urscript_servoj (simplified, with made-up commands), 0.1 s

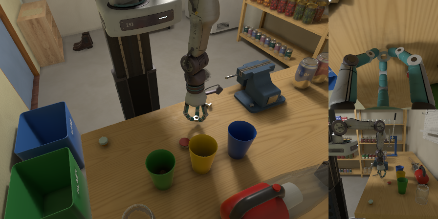R joints -23 82 106 -13 60, 347 123 32, 7 3 -100, 80 -60 4, 18, tips 0 -15 122, 14 8 123, -14 8 122. Torso joints 910. Camera 838 -158 609, -69 22 -69, 37 93 -7
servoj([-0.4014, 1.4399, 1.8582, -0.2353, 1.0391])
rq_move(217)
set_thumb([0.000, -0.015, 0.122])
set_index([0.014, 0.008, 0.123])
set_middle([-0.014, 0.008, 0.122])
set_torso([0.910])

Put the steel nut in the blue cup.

servoj([-0.3993, 1.3018, 1.9146, -0.1935, 1.0390])
rq_move(248)
set_thumb([0.000, -0.007, 0.119])
set_index([0.003, 0.001, 0.117])
set_middle([-0.003, 0.002, 0.117])
